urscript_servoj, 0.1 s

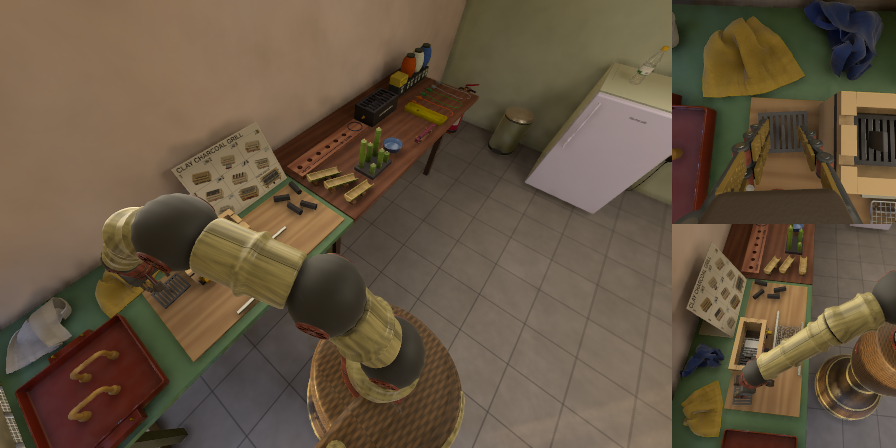R joints -30 34 32 69 -13 26 27, 701 361 110, 33 8 -94, 24 -97 0, 44. Torso joints 252. Base. Camera 34 149 953, 43 -38 -82, -66 -76 1
servoj([-0.5277, 0.5906, 0.5665, 1.2055, -0.2212, 0.4553, 0.4707])
rq_move(170)
set_torso([0.252])
set_base([0.000, 0.000, 0.0000])

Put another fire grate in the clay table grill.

servoj([-0.5256, 0.5962, 0.5717, 1.2058, -0.2165, 0.4358, 0.4588])
rq_move(199)
